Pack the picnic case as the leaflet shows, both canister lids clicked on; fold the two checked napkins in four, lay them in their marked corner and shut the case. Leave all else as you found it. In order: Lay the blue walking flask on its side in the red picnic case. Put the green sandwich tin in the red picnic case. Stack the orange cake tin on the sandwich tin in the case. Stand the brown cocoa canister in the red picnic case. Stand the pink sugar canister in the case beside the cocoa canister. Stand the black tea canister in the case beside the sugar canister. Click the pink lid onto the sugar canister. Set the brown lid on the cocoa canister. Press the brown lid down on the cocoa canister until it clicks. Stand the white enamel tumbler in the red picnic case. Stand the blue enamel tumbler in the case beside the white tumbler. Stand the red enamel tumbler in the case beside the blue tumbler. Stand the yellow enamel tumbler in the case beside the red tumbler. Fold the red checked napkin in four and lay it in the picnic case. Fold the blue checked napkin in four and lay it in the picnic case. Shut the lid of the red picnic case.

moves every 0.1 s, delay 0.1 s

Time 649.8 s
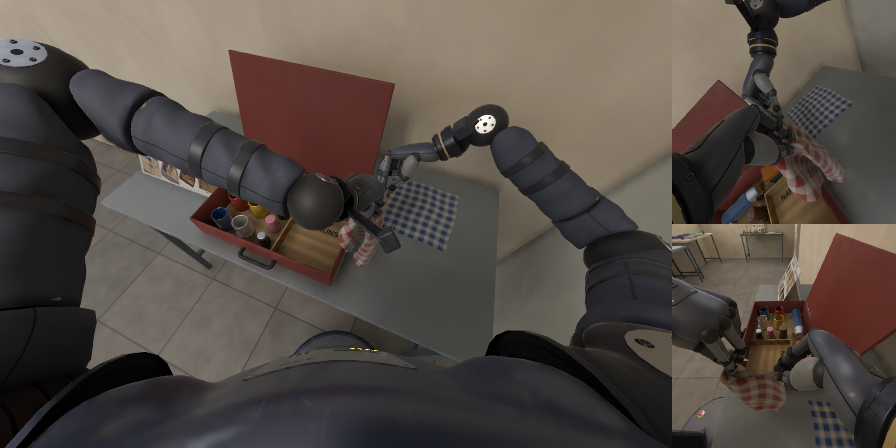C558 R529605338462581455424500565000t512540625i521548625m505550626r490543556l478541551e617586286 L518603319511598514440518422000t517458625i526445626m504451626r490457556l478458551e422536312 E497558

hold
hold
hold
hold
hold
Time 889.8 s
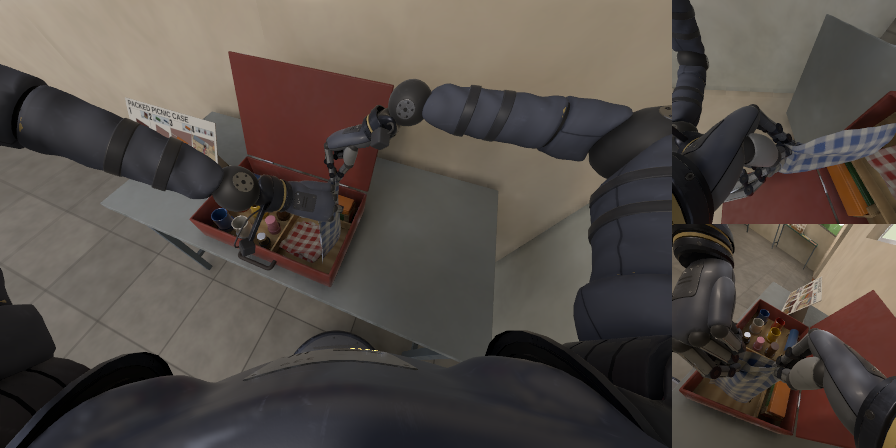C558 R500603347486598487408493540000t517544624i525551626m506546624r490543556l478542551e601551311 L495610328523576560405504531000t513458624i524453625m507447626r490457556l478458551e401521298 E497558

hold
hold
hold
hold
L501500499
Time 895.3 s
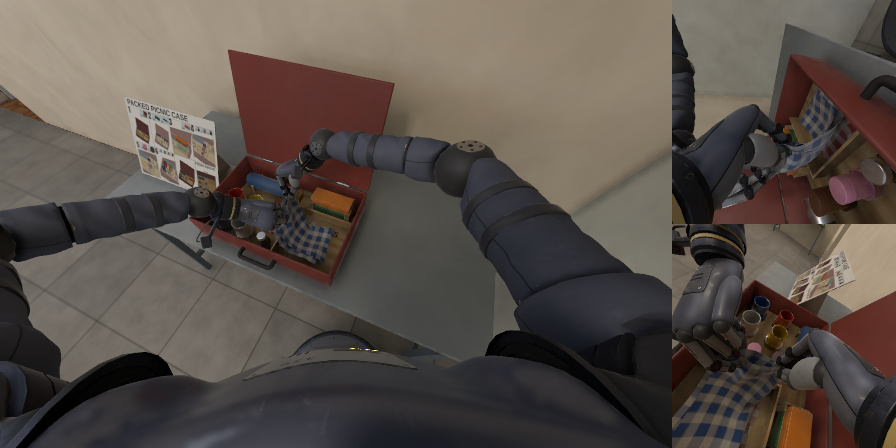C558 R464640362492598484409499542000t517544624i525551626m506546624r490543556l478542551e555572321 L457647344534576555411508544000t513458624i524453625m507447626r490457556l478458551e377568280 E497558

hold
hold
hold
hold
hold
R501502500 L501503499500500501500
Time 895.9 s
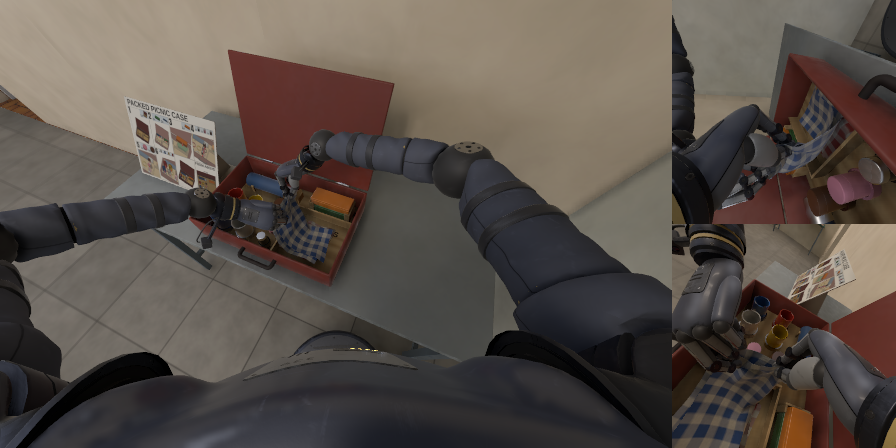C558 R463640363492598484409499542000t517544624i525551626m506546624r490543556l478542551e555572321 L457647344534576555411508544000t513458624i524453625m507447626r490457556l478458551e377568280 E497558

R502506499500500499500 L502506499
R503508499 L503508498500499502500
R503507498 L503508498500498502500
R505506497 L504506497500498503500
R507505496 L506505497500498503500
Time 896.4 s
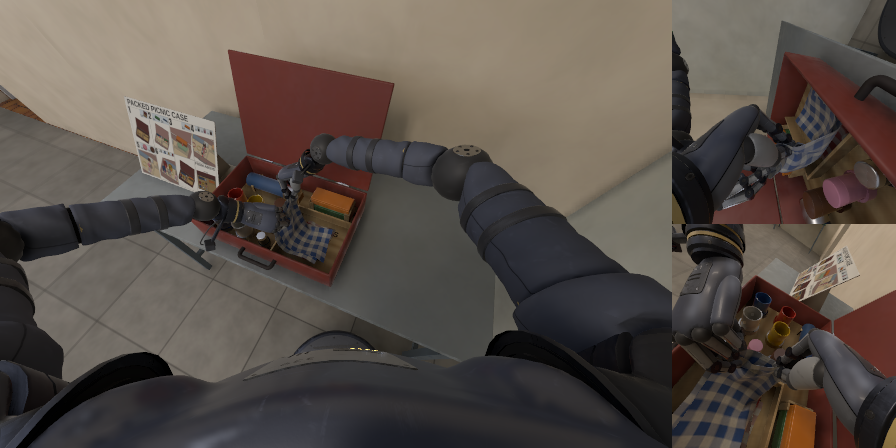C558 R465644362493599484409500542000t517544624i525551626m506546624r490543556l478542551e556574320 L458651343531577556410505542000t513458624i524453625m507447626r490457556l478458551e379569281 E497558

R510504496 L508505496500498503500
R511504495e510498501 L509504496500498503500
R511504495500500499500 L510504495499498503500
R512504495 L510504495500498503500
R512505494 L510504495500497504500
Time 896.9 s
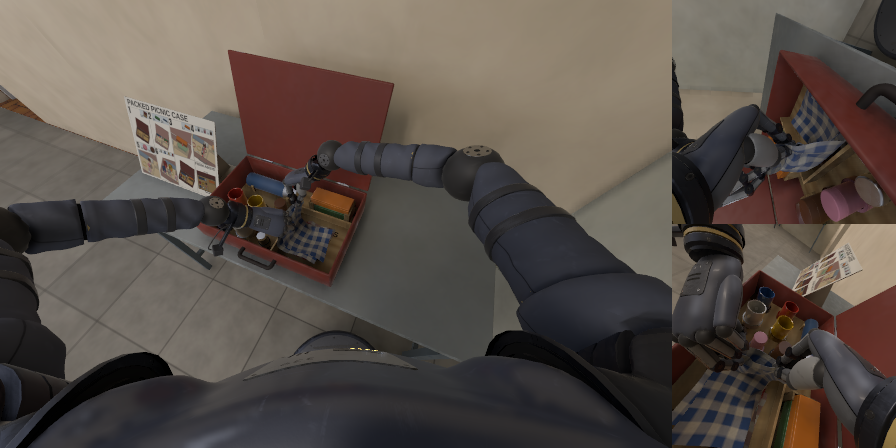C558 R470646359494599485409501542000t517544624i525551626m506546624r490543556l478542551e561574320 L462653341524579557408500539000t513458624i524453625m507447626r490457556l478458551e381566286 E497558

R512506495 L509504495500497504500
R512506495501500499500 L510505495499498504500
R512507495 L510506496499498504500
R511507495 L510506495500497504500
R512509494 L509506495500497504500
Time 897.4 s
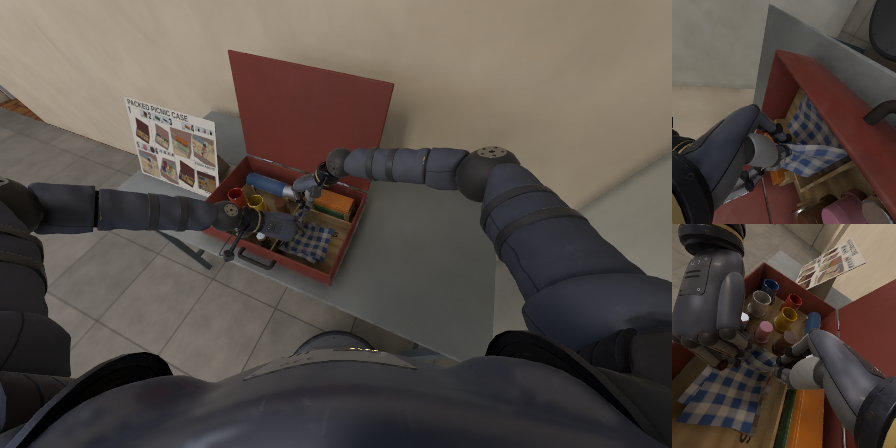C558 R476650357495599486409501542000t517544624i525551626m506546624r490543556l478542551e567575319 L467656339516580557406494535000t513458624i524453625m507447626r490457556l478458551e388560294 E497558

R512509494 L509506495500497504500
R511509494500499499500 L509507495500498504500
R510510495 L509507495499498504500
R510510496e506500499 L508507496499497504500
R510510495e506500499 L508507496500497504500
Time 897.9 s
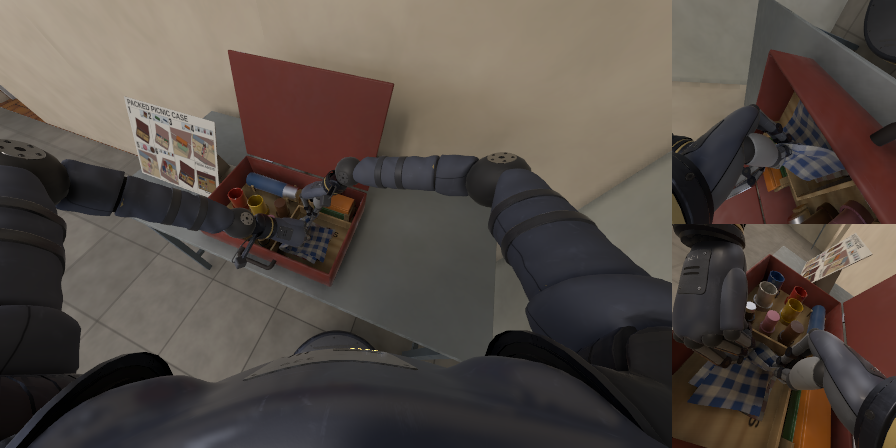C558 R482655354495599486409502541000t517544624i525551626m506546624r490543556l478542551e572576318 L472660337507582557406487530000t513458624i524453625m507447627r490457556l478458551e399555303 E497558

R510510495501500499500e507502498 L509507496500498504500
R510510495 L509507496500498504500
R509510496 L508507496500498504500e517499509
R509510496 L507507496500498504500e515502507
R508510495500500499500 L507507495500498504500e513503506
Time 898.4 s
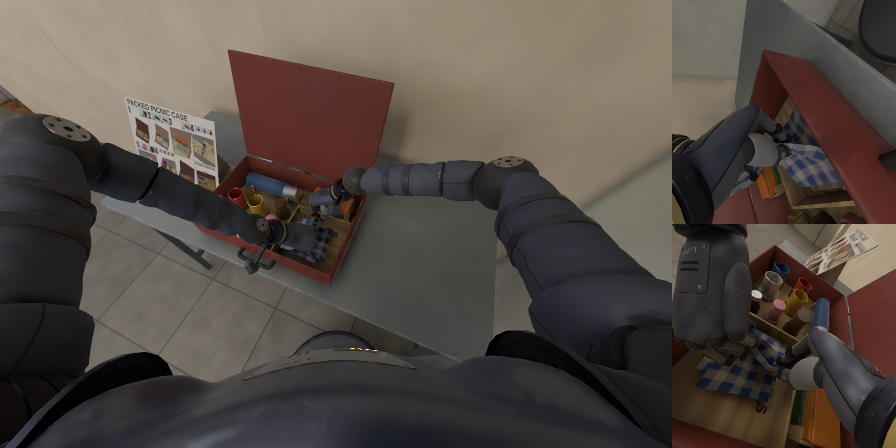C558 R487661351496599487409502541000t517544624i525551626m506546624r490543556l478542551e575578317 L476664335499582558406480526000t513458624i524453625m507447627r490457556l478458551e409553309 E497558

R507509496 L507506496500498504500e514502506
R507509496 L507506496500498503500e513504505
R507508497 L506505497500498503500e513501505
R507509497 L506506496500498503500e511504504
R507508498501500499500 L506505496500498503500e511502504
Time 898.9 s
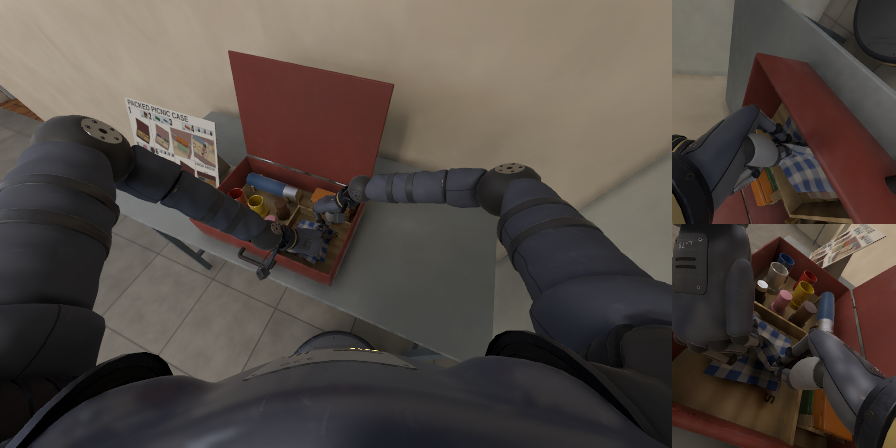C558 R491666349497599487409503541000t517544624i525551626m506546624r490543556l478542551e577580315 L479667333491581557406474523000t513458624i524453625m507447627r490457556l478458551e416556312 E497558

R506507498 L506504497500499503500e512501504
R505506498 L504504498500499502500e510502503
R505505498 L504504497500499502500e507503502
Le504502501
hold
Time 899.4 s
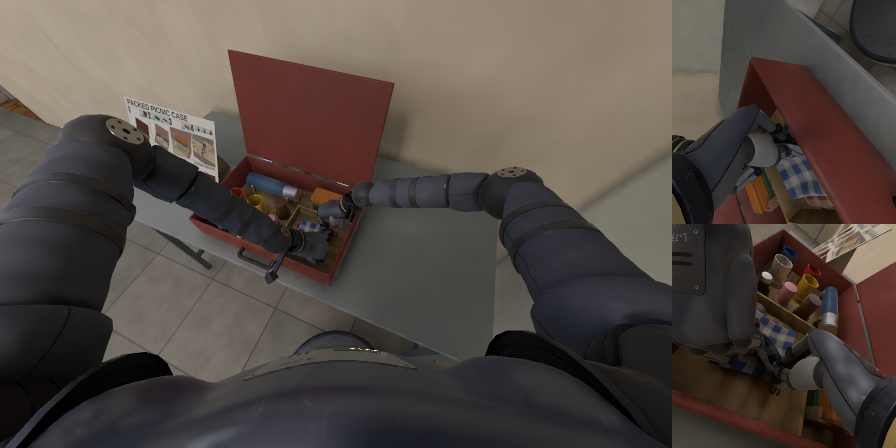C558 R494669348498599487409503542000t517544624i525551626m506546624r490543556l478542551e579581315 L482669332487581557407470521000t513458624i524453625m507447627r490457556l478458551e421556313 E497558

hold
R501500500499499498500 L500500499i494515492r499500500
R503500500498499496500t501523488i495488494m499493494r500499502l500499501 L501500499t505476488i497508496m498513492r500501502l500501501e497503499
R503499500498499495500t499502497i499503500m500507499r500498506l501498505 L502500499t503496497i499494500m499500497r500501504l501502505e497503499
R502499500498499494500t498488500i499509499m501516501r500497507l501497506 L501499499t502511500i500485501m500491498r500502508e497502499
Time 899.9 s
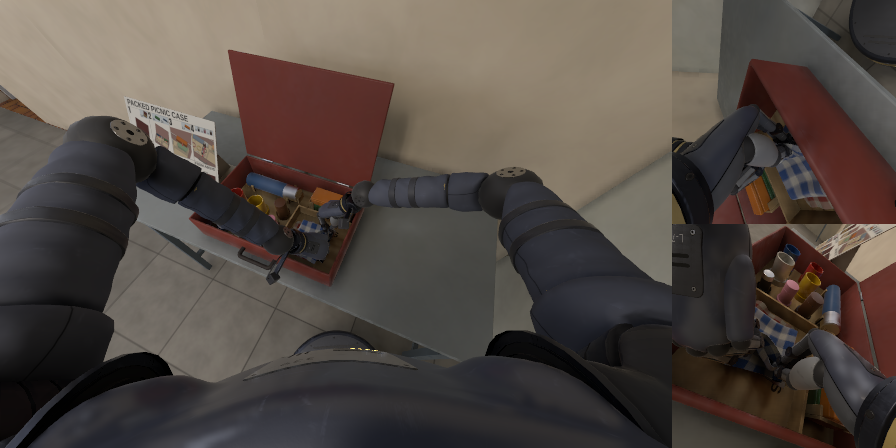C558 R494669348500599486409506541000t517544624i524552626m506546624r490542556l478542551e578581315 L482669332487581557407470521000t513458624i524453625m506446627r490458556l478459551e421557313 E497558

R502499499497499493500t498484501i500512499m501517502r500499507l501498506 L502499499499500499500t503514501i500485501m501490499l501501506e494503498
R502499498497499493500t497482502i499510498m501516502 L502498499499501498500t502515501i499486500m501490500r500501505e491503497
R501499498497499494500t499493501i500505500m500505501r500500502 L502498498499501498500t500506501i499494500m500496501l500501502e492504497
R501498499497499494500t500499500m500500501r500500502l500500502 L502497498499501498500t500501500i500499500l500500501e492503497
R503498499497499494500i500498501m500498500 L502496498499501497500m500501500r500500501l500500501e490504496
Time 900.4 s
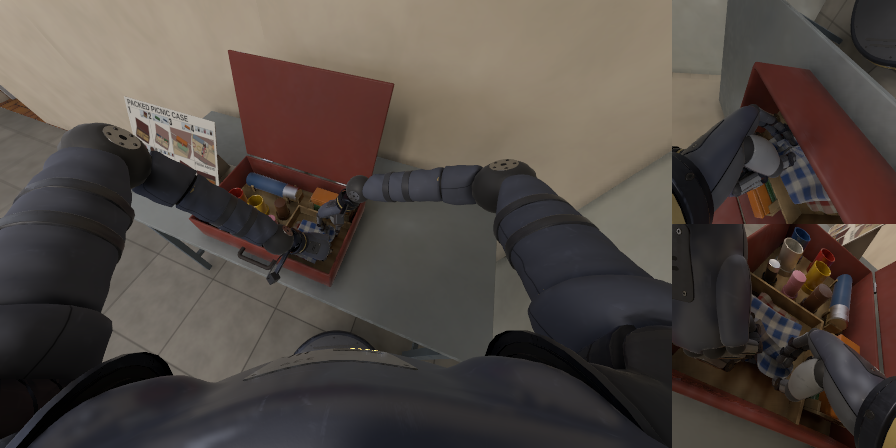C558 R496669347513597481410520539023t515528624i523565625m506566626r490540565l479539558e573578317 L483669331489582556407472522023t515472624i523434625m506434625r490460565l479461559e417559312 E497558

R503497499497499494500 L502495498499502496500e488504495
R503497498497499493500t500501500i500499500 L502495497499503496500e488503495
R503496498497499493500 L503493496498503496500e490500496
R503495498498500495500 L502492496498502497500e490499496
R503493499498500496500 L502490496499502497500e490497496
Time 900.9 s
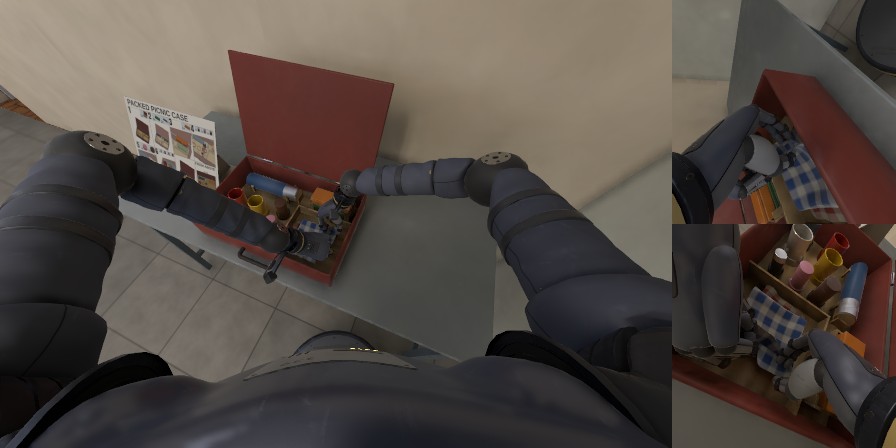C558 R498667346525594476412532536019t515530624i523563625m506564625r490540566l479539560e570575319 L485666329497584554406479527020t515471624i524436625m506435625r490460566l479461560e411560309 E497558

R502492500498499496500 L502489496499502496500e490496496
R501490500 L501489495498502496500
R500489499500500500500 L500488496498502496500
R500487499 L499487497498503496500
R500486500501501502500 L499487497499503496500
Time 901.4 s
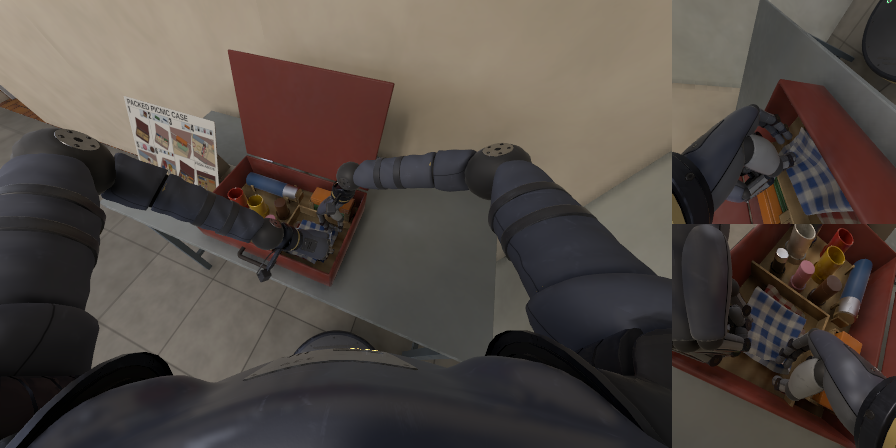C558 R499662346528592474413536535019t515530624i523564625m506564625r490540566l479539560e570571320 L486660327505585552406487531020t515471624i524436625m506435625r490460566l479461560e406556307 E497558

R500487500 L499489498499502497500
R500492500501500501500 L499493499499501498500
L499497500
hold
hold
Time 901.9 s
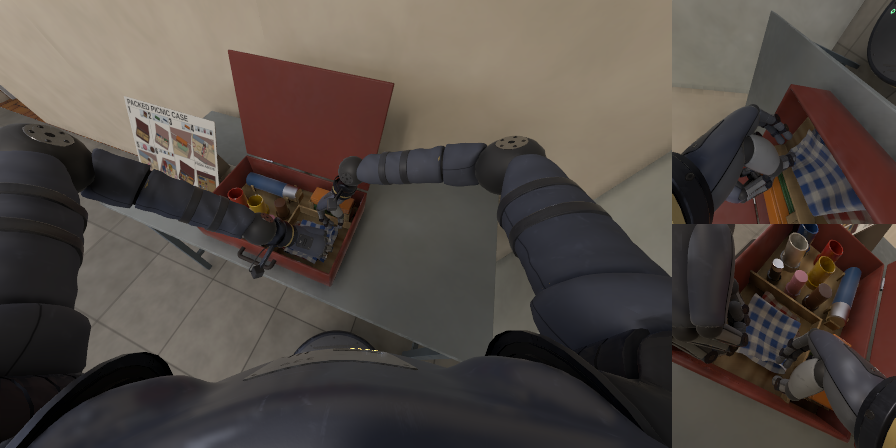C558 R499658346526593476413534536019t515530624i523564625m506564625r490540566l479539560e572569320 L485656326509586550406491533020t515471624i524436625m506435625r490460566l479461560e403555306 E497558

R501490499t500495500i500505500m500504500 L499496499t500505500i500495500m500495500
R503478499t500487500i500513500m500513500 L498490499t500513500i500487500m500487500
R505466499499501501500t500485500i500515500m500514500e514479500 L496487500
R509461498498502503500e519475499 L496486499i500492500
R515462501497506506500 L495486499
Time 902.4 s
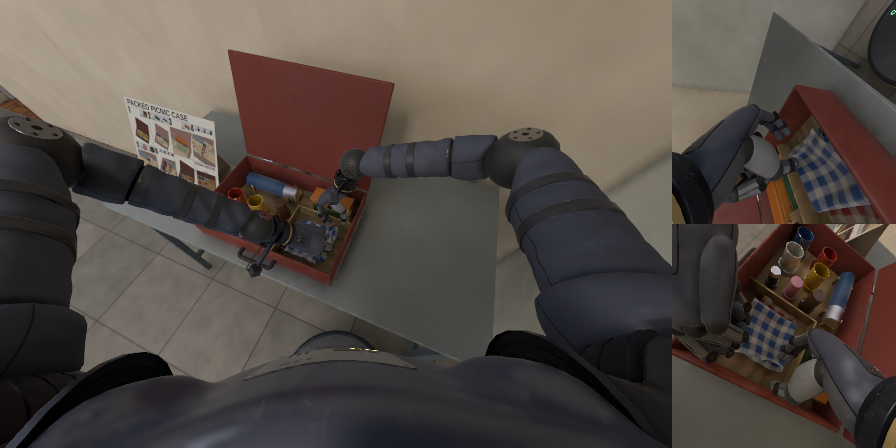C558 R501647346525593475413533536045t515517624i524577626m507577625r490540566l479539560e578561320 L484652326509586550406491533044t515482624i524424625m506423625r490460566l479461560e402550305 E497558

R521468504496510509500i500501500 L495485499
R523476505495511510500 L494484500
R523483506495511511500 L493484500
R521487505494512511500 L490485500498495499500
R521488506494512511500 L488485500497491498500
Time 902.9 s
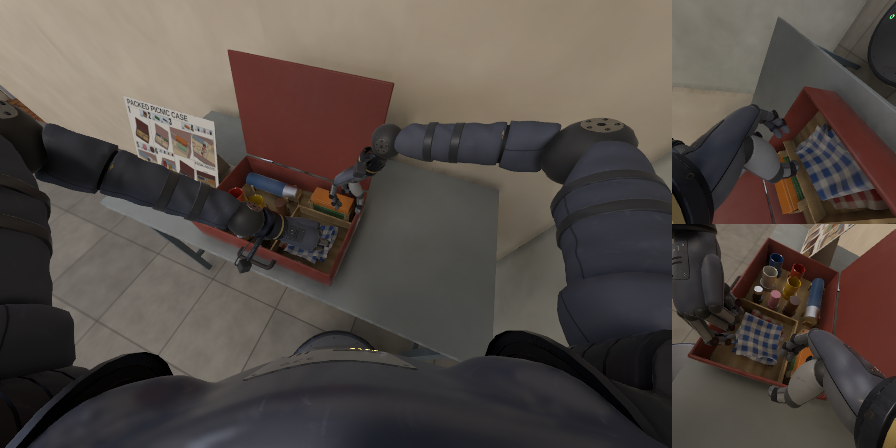C558 R510633348503594465416521550050t515514624i524579626m507579625r490540566l479539560e596559313 L481643326509586550406491533046t515484624i524423625m506422625r490460566l479461560e398541302 E497558

R521488505495511511500 L486486500496488497500
R521488505495512511500 L484487501496487497500
R521489505494512511500 L482489501496487497500
R522489505495512511500e522504481 L480491501496487497500
R522489505495512511500e521502481 L478493501495486496500
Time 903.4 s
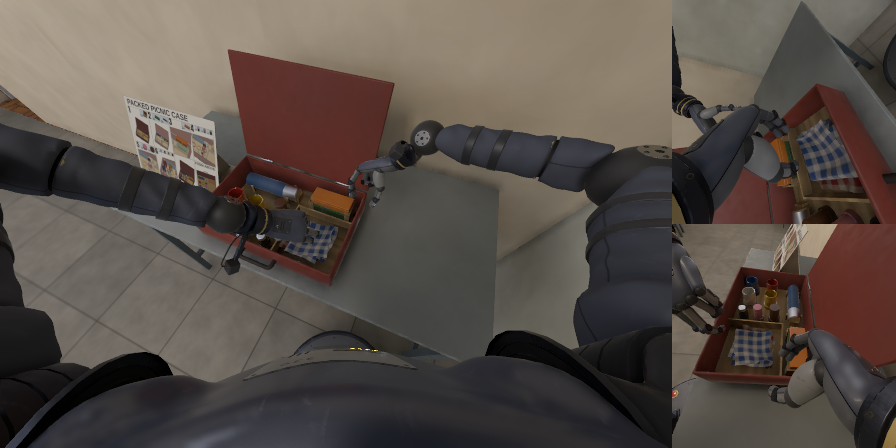C558 R520627350478588458424512564050t515514624i524579626m507579625r490540566l479539560e607562305 L473637326504589546401497513046t515484624i524422625m506422625r490460566l479461560e391538296 E497558

R521489505495511511500 L476494501496486496500
R521489505495511511500 L474495500496486497500
R521488504495512511500 L473495501495486497500
R521489504494512511500 L472497501495485496500
R521489504494511511500 L472498501495485496500
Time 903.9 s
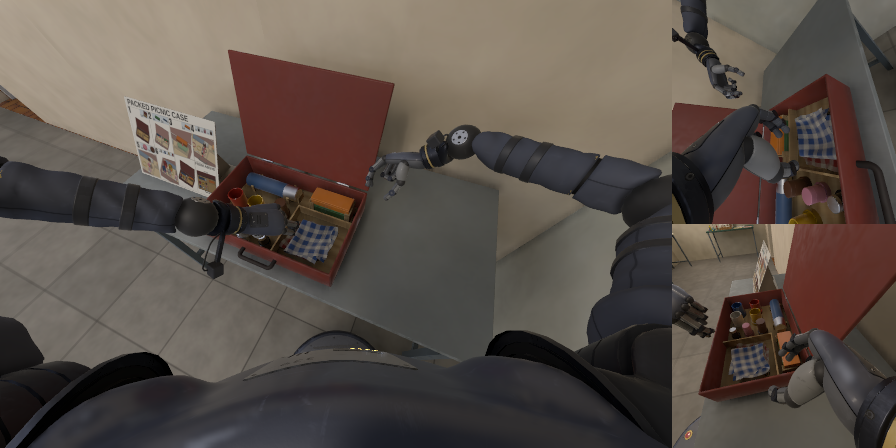C558 R531620353452577458439504579050t515514624i524579626m507579625r490540566l479539560e618565294 L460634326499592538401504487046t515484624i524422625m506422625r490460566l479461560e380538284 E497558

R520489505495511511500 L471499500495485497500e482504473
R518489507495512511500 L471499500496485497500e482507471
R517489508495512511500 L472499499496485497500e483509470
R516488508495512511500 L473499498495486497500e485510470
R515488510495512512500 L474500498495486496500
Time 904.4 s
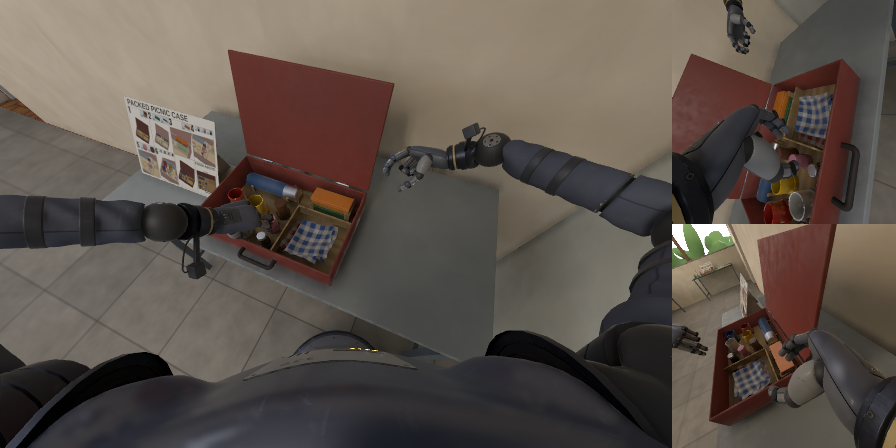C558 R541613357427559466459502591050t515514624i524579626m507579625r490540566l479539560e625567284 L443633325496596528410509457046t515484624i524422625m506422625r490460566l479461560e368542265 E497558

R513488512495511512500 L475500498496486496500
R511489513495511511500e502511491 L476500498496486497500
R509488515495512511500e501513492 L476501498495486497500
R508488517495512511500e500512494 L477501498495487497500
R506487518495512511500e498512497 L478501497496487497500e494513474
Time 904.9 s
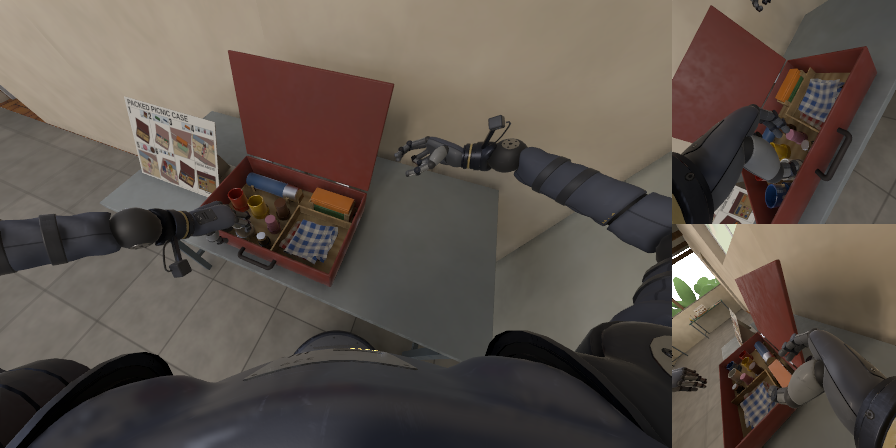C558 R546606365410539479479504598050t515514624i524579626m507579625r490540566l479539560e626572280 L429634324496598519426510434046t515484624i524422625m506422625r490460566l479461560e363546252 E497558

R503487520495512511500e496513499 L479501497496488497500e495514474
R502487522495512511500e494514502 L480501497496488497500e496511477
R500486524495511511500e492516504 L481500497497489498500e498509480
R499486526495512511500e490516507 L482500497497489498500e498507482
R498487527495512511500e490514507 L483500498497490498500e499506485
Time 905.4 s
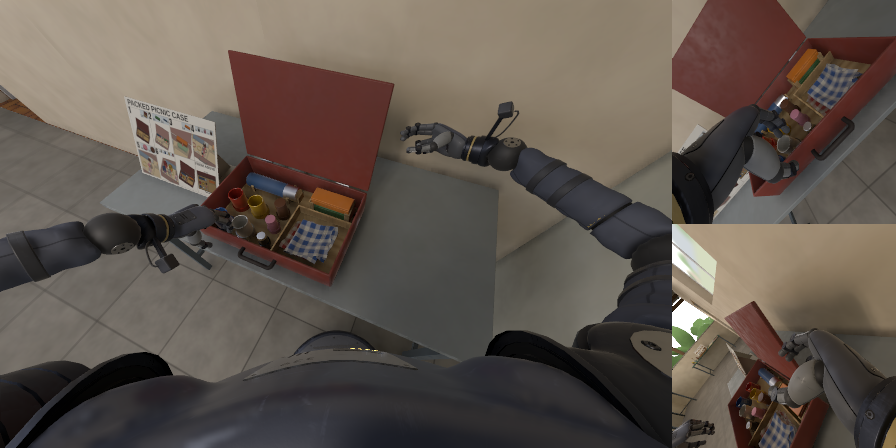C558 R547597377402518497499512599050t515514624i524579626m507579625r490540566l479539560e623580281 L419634322498599512442509419046t515484624i524422625m506422625r490460566l479461560e362552240 E497558

R498486526495512511500e489513508 L484501498497491498500
R498485526495512511500e489510509 L485501498497492498500
R498486525495512511500 L486501498497492498500
R498489520496509509500 L488500498498492498500
R498493513497506506500 L490500498498493498500
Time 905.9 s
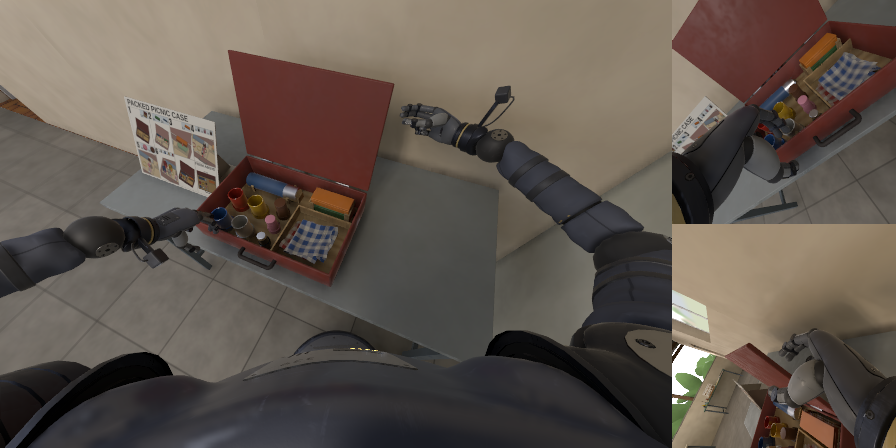C558 R546589392402499518517523596050t515514624i524579626m507579625r490540566l479539560e618584286 L411635320501600506457506410046t515484624i524422625m506422625r490460566l479461560e362554234 E497558

R499496506498504503500 L494500498
R500498502
hold
L500500500
Rt500505500i500496500m500496500
